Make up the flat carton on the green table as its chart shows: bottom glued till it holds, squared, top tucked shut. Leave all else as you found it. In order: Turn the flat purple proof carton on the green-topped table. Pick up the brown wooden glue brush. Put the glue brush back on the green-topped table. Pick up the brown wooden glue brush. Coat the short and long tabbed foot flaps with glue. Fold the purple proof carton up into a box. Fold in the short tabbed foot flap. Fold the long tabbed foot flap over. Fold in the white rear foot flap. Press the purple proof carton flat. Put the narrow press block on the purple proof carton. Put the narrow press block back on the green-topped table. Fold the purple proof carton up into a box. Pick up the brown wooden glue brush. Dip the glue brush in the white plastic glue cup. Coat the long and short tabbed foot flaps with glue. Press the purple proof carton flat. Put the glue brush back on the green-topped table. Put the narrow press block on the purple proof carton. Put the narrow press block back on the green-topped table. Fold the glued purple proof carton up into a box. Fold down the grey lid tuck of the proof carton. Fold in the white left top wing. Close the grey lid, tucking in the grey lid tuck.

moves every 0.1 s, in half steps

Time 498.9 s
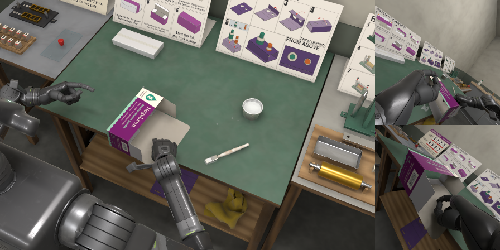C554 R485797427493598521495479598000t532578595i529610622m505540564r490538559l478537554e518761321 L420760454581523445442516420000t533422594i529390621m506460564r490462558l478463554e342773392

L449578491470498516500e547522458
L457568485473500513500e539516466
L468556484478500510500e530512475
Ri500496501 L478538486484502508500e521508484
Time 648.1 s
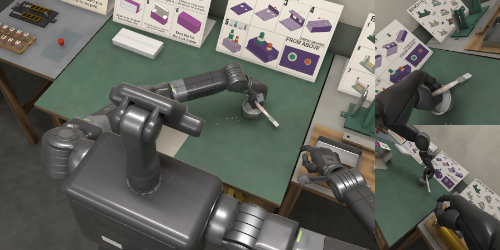C554 R599761396493598521503479598000t532578595i529610621m505540564r490538559l478537554e612689291 L570780472505600494422500438000t515458623i524446625m506445624r490458559l478459554e473732435

L505496491489502492500
L502496495486502489500i500501500
L497494499485500487500
L495494503482498486500l501501500
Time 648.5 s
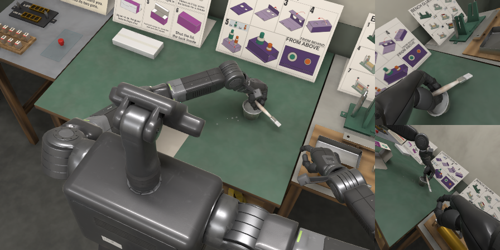C554 R599761396493598521503479598000t532578595i529610621m505540564r490538559l478537554e612689291 L571780471512598485421500438000t515458623i524446625m506445624r490458560l478459555e472733435

L496492500482498486500m500501500
L497494499482498484500
L497492499482498484500
L494496505485498487500i499501499
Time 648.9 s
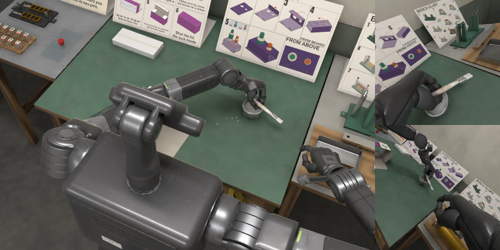C554 R599761396493598521503479598000t532578595i529610621m505540564r490538559l478537554e612689291 L571779470521594474422500437000t515458623i524446625m506446624r490458560l479460555e470735435

L491498509489498490500
L489502510489498490500
L489502510489500490500i500501500
L489502510489500490500
